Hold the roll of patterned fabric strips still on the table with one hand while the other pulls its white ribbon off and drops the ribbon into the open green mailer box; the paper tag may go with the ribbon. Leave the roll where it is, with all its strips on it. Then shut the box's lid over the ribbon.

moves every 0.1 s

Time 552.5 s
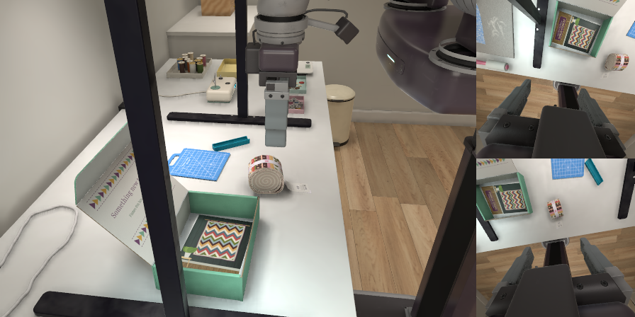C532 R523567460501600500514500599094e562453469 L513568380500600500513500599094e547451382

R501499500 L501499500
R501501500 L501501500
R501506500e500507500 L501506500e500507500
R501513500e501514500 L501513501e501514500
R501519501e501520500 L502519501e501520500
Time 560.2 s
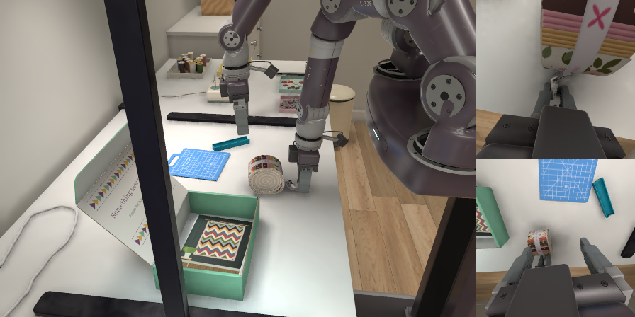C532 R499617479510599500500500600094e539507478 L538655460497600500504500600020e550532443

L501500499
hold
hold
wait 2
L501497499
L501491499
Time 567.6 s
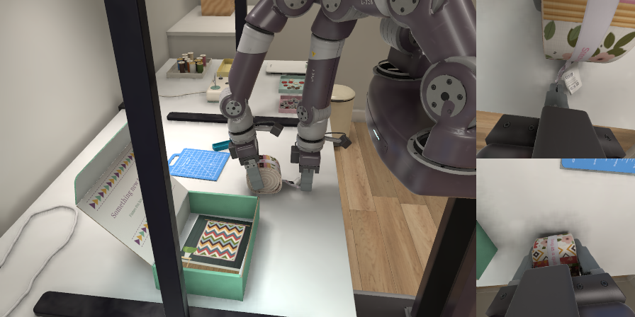C532 R509650464529596500500500600067e525533468 L540655459499600503511497599002e550531442

R497500500500500488500 L501497496502500500500
R496500500499500488500 L505496495
R496499499499500489500 L510495492500499499500
R497499499500500492500 L513496490500499497500
R500499499500500495500 L515497488501498494500
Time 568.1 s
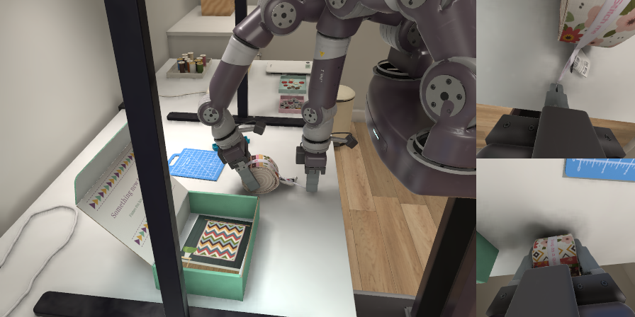C532 R507651464547588499501500600067e520543468 L544653455502600505510495599002e552529438

L515498485501498491500
L514498480501498490500
L509498475500499491500
L504497471499499492500
L499495469499499494500
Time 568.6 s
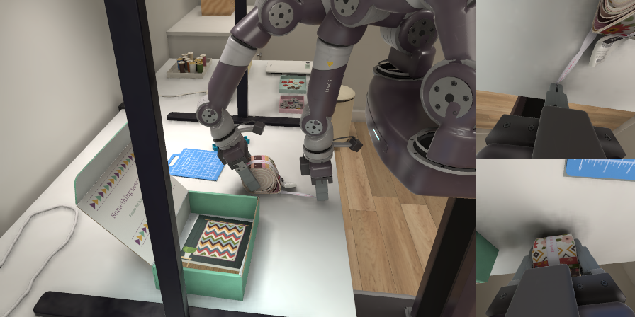C532 R507651464547588499501501600067e519543468 L549652445516599506506493600002e551529425

L495494466499500495500
R501499500 L489493463499500496500
L483491461499501498500
L479486461499502500500
Re494498498 L478481462499505501500
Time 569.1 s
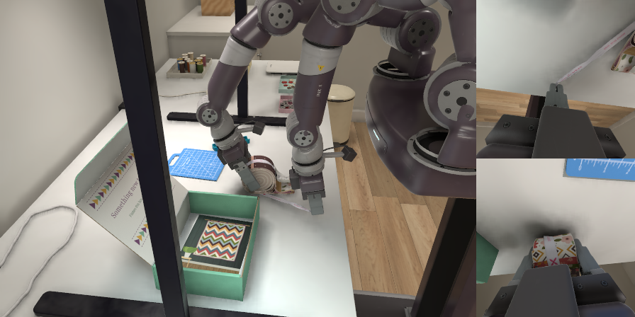C532 R507651464548588499501501600067e519543468 L541647424522597506507492599002e544525411

Re494498498 L478473466499509503500
Re494498498 L479466469499513505500
Re494498498 L480461473500516506500
Re494498498 L480459475500517506500
Re494498498 L480457476499518506500e513466482
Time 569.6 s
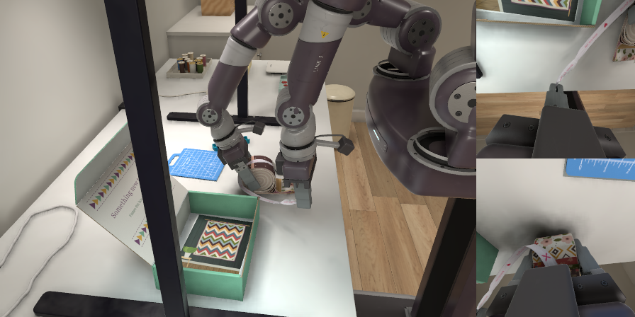C532 R507651464548588499501501600067e519543468 L531628409514599503533492594002e547509398

Re494498498 L481456477499518506500e510464485
L481454479499517507500
L482452482498515509500
L484450486497514510500
L485447489497513511500
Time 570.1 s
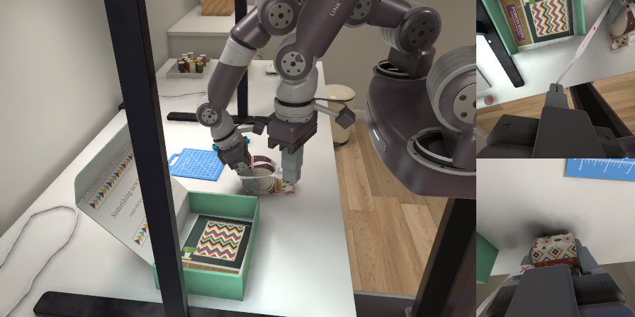C532 R507651464548588499501501600067e519543468 L521603400500600499558501581002e560492390

L485445493497511512500
L486443496496510513500
L488441499496509514500
L489441502496508515500
L489441503496507515500
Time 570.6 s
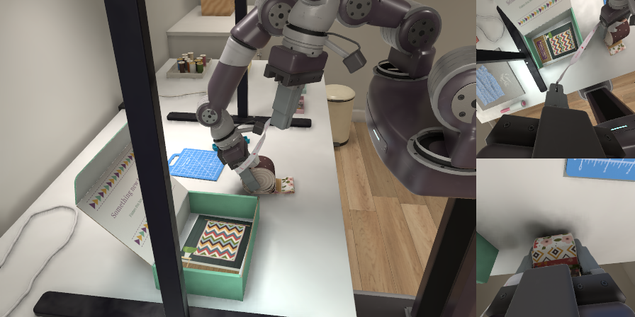C532 R507651464548588499501501600067e519543468 L515574398475597495568521570002e581480384

L490441503496507515500
L489441503496508515500
Re494497499 L487442504496508514500e525495488
L481448505495507514500e513497492
L475456506495507513500e502498497
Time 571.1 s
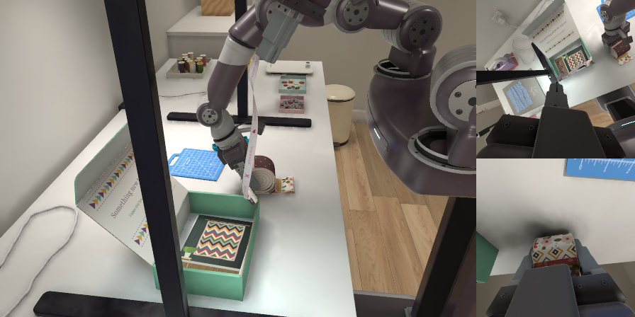C532 R507651464547588499501501600067e517542468 L507546400452587493569543558002e595476378

L470467507495507511500e492498503
L468477507495507508500e484497507
L468484507495506507500e480497509
L470489507496505506500
L471491507496504506500
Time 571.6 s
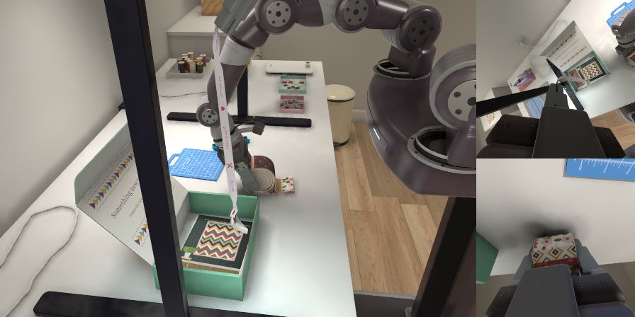C532 R507651464547588499501501600067e517542468 L491537403441581492569555547002e588475381

L471492506497504505500
L475493505497504504500
L480495504497503504500
L489496503
hold
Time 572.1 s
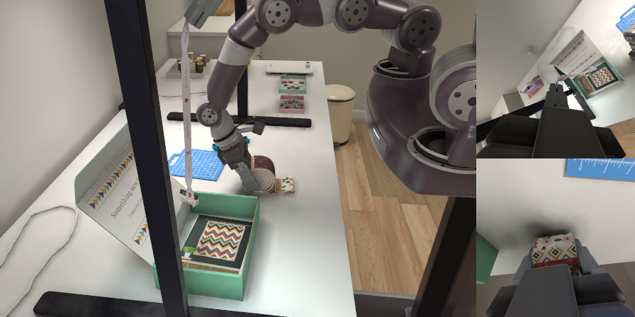C532 R507651464547588499501501600067e517542468 L480534405437577491568561541002e579475385

hold
hold
hold
hold
R500499501 L502499501
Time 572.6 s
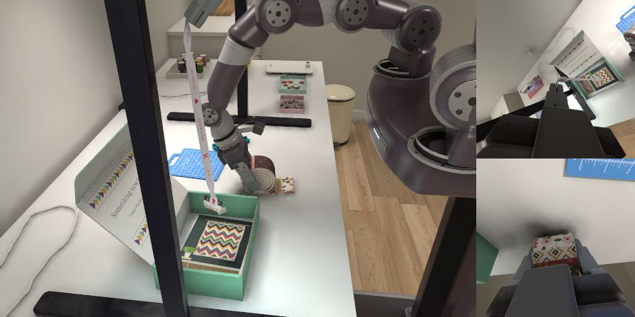C532 R507651464547588499501501600067e517542468 L480534405437577491568561541002e579475385

hold
hold
hold
hold
hold
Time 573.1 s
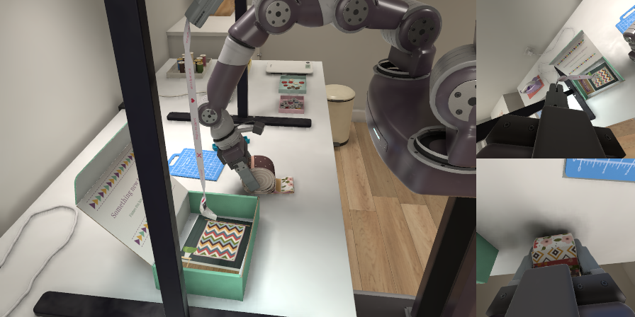C532 R507651464547588499501501600067e517542468 L481534405437577491568561541002e579475385

hold
hold
hold
hold
hold
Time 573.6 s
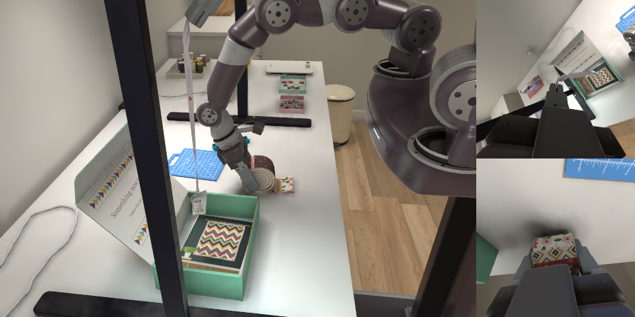C532 R507651464547588499501501600067e517542468 L481534405437577491568561541002e579475385

hold
hold
hold
hold
hold
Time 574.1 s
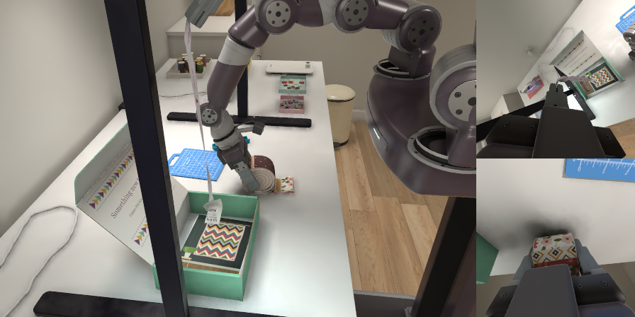C532 R507651464547588499501501600067e517542468 L481534405437577491568561541002e579475385

R500499500500500500527 L501508500499501499500
L501520500498503498500
L501536501497505496500
L501547501496506495500
L501554501496507494500
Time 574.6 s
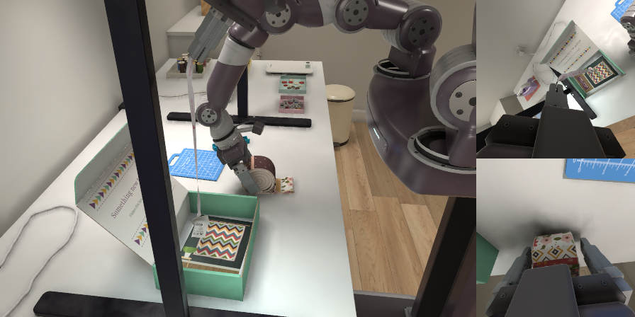C532 R507651464547588499501501600094e517542468 L480551405441581492575558533002e574476387

L501556500495507494500
L501557500495507493500
R502498500 L502557500495508493500
R502494500500500503500 L502558500494508493500
R503488500500500506500 L502557501494508493500
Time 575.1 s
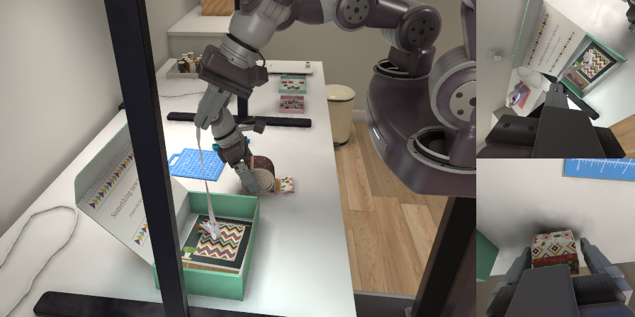C532 R507649464545589499501501600094e518540468 L480582405452587491585549517002e557482393

R505478500501500511500 L502556501495508493500
R506470500501500515500 L502556500495508493500
R508466501500500517500 L502557499495508493500
R509465503500500517500 L501556500494508494500
R509466506500500516500 L501556500494508494500
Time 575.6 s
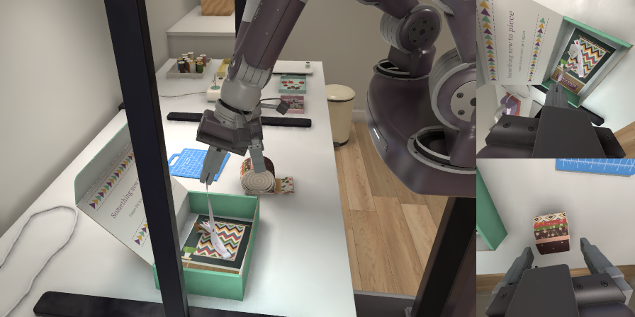C532 R510636464521598500501500600094e527516468 L481609405461592489592539501002e538498399

R510468508500500514500 L501556501495508494500
R509474507501500510500 L501554500495508494500
R507481505501500507500 L501552500495508494500
R504491503500500504500 L500539500496506495500
L500525500497504497500
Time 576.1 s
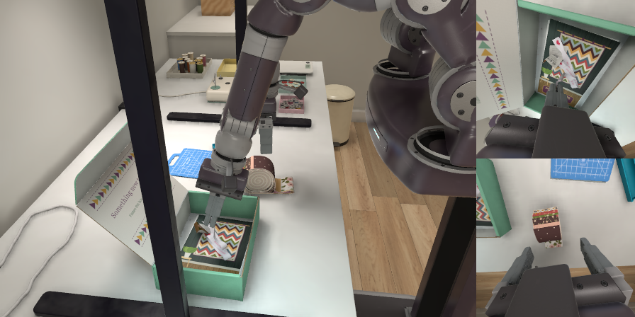C532 R513624468503600500500500600094e538502471 L481638405472595485595526485002e524519404

R501499500 L500512500
hold
hold
L501499500
R500499500 L501499500500500500540
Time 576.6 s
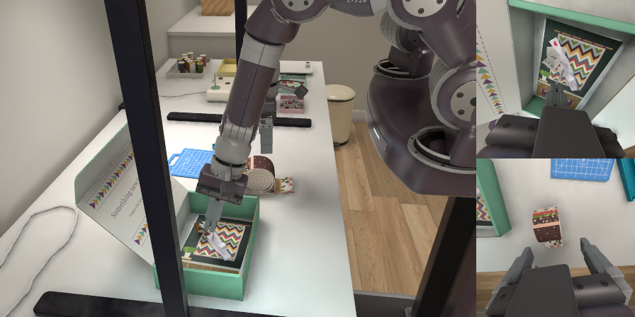C532 R514624468503600500500500600094e538502471 L481640405472595484595526484002e523522405

L500499500500500500540
L501499500500500500540
L501500500500500500540
L501499500500500500540
L501499500500500500540
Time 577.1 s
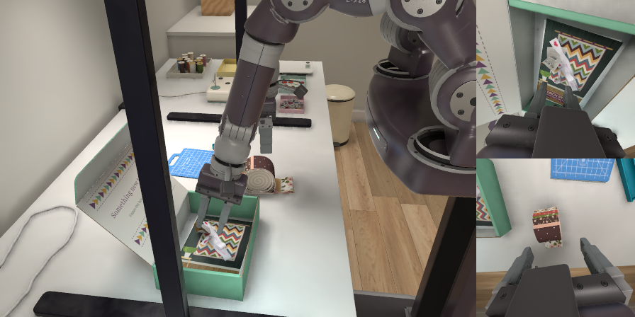C532 R513624468503600500500500600094e538502471 L481640405472595484595526484044e523522405

L501499500500500500540
L501499500500500500540
L501499500500500500522
hold
L501498500
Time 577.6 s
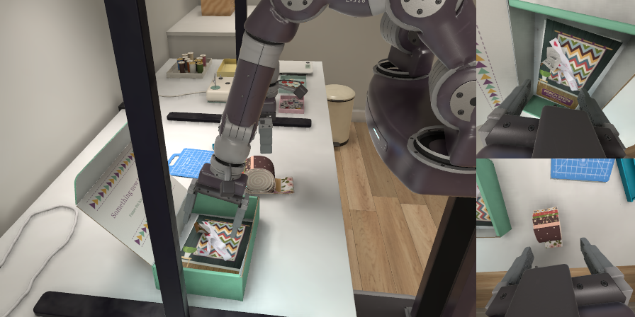C532 R513624468503600500500500600094e538502471 L481640405472595484595525484094e523522405

L500492501
L498483503500500501500
L497469505
R501499499 L495456507500500502500
R501500492499501501500 L494450508500501502500
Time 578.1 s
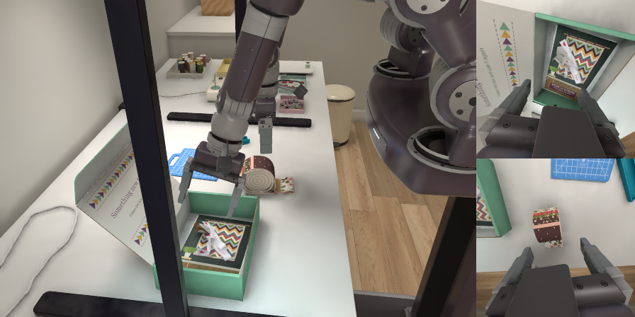C532 R513624467503600499501501600094e538502471 L479625408470594484595528484094e526512405

R500500482498502503500 L491448509500501502500
R500501468497503505500 L484451509501500501500
R500501457496504506500 L477453510501500502500
R500501452495505507500 L469459509
R499501449494505507500 L463463509500500502500
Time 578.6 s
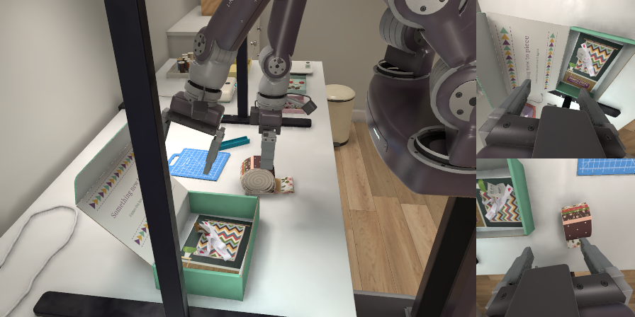C532 R513625448493600493507507599094e540502460 L467601412467593485594531483094e531499404

R499501449494505507500 L459468509
R499500449494506508500 L457472509500500502500
R499500449494506508500 L456478509500500502500
R499502450494505507500 L459488508500500503500
R498509457495504506500 L470507506
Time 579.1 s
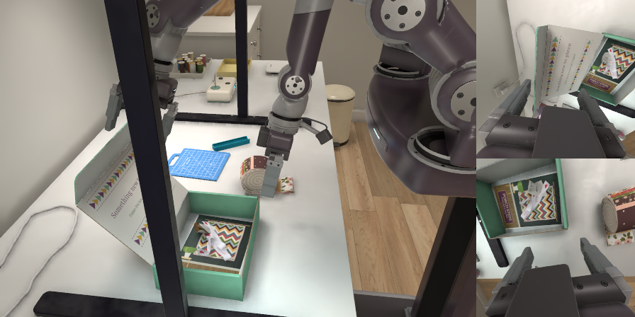C532 R513627422479597486515518597094e547506446 L444591417464592485593533484094e524505405

R498518465496503504500 L480525504
R497526478 L488532502
R497530487 L491532502
R497529493499500501500 L493528502
R497527496 L494525502
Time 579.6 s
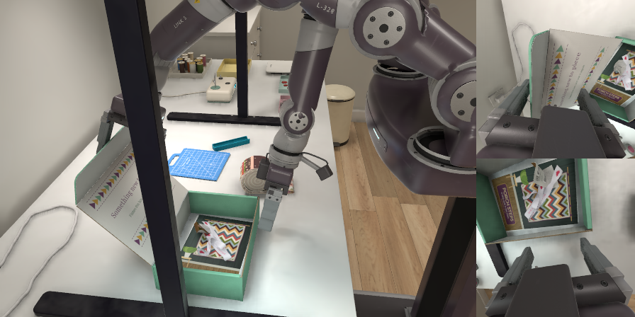C532 R511642413476596484517520596094e547521439 L438606418464592485593533484094e516518407

R496522498 L495521501
R496515500 L497517501
R498507501 L499509501
L500502501
hold
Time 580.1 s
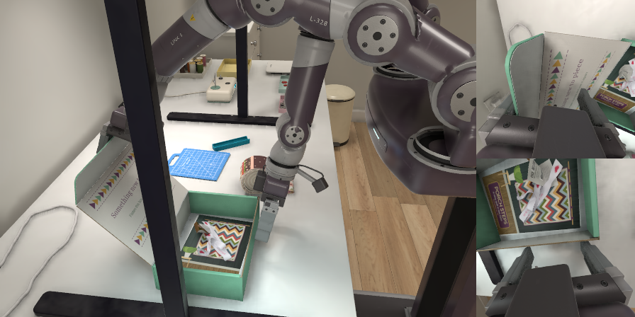C532 R510647413476596483517521596094e546528439 L436613418464592485593534484094e513524408

hold
R499499501 L507500499
R497500501 L513500498
R497500501 L520494497
R498499501 L525486496
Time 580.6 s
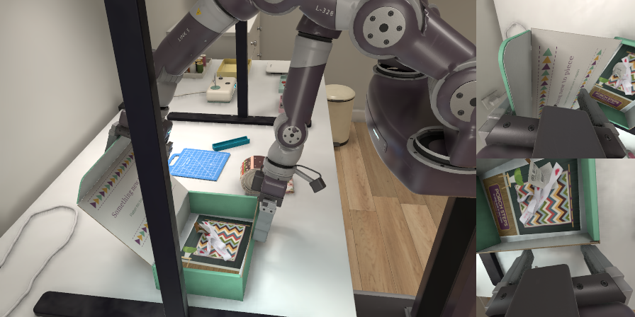C532 R508648413476596483517521596094e545528439 L442611417463592486592534483094e515520407

L529481495
L532481495500500500500
L534484494
R500499501 L534487494
L535490494
